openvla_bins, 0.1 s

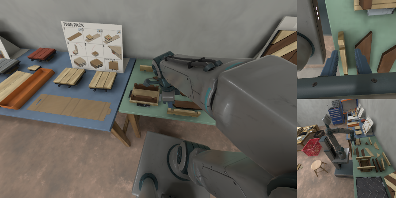R 111 16 500, 26 56 78, 13 -82 55, 32. Base. Camera 1320, 0 -56 -83

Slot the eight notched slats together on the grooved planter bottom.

135 130 127 128 136 123 75 128 128 128
